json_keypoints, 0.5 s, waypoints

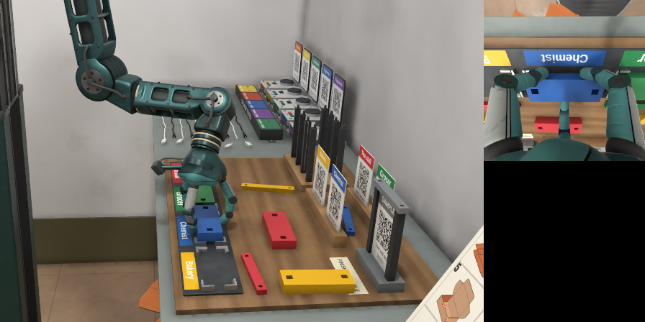R 331 -188 42, 1 -1 -100, 51 86 0, 63, tips 0 -39 152, 33 19 152, -37 22 153. Base. Camera 202 -1348 633, 16 92 -36, 99 -16 5
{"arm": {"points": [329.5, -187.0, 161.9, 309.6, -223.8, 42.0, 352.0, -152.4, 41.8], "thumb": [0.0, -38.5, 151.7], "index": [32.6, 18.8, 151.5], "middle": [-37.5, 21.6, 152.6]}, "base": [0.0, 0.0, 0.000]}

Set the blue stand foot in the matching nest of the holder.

{"arm": {"points": [329.4, -187.1, 155.7, 313.4, -217.6, 35.8, 348.2, -159.0, 35.7], "thumb": [0.0, -28.7, 149.0], "index": [20.3, 11.8, 147.8], "middle": [-20.1, 11.0, 148.0]}}
